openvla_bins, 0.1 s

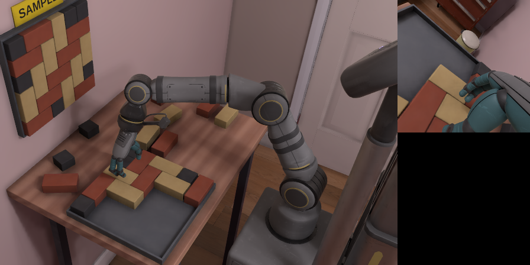R -179 84 1194, 10 59 80, -62 66 -41, 50, tips 13 8 105, 18 70 106, 3 70 105. Base. Camera 940, 7 -75 -66

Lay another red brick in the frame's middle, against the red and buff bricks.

130 118 139 125 138 138 155 128 128 128 128 128 128 128 128 128 128 128 128
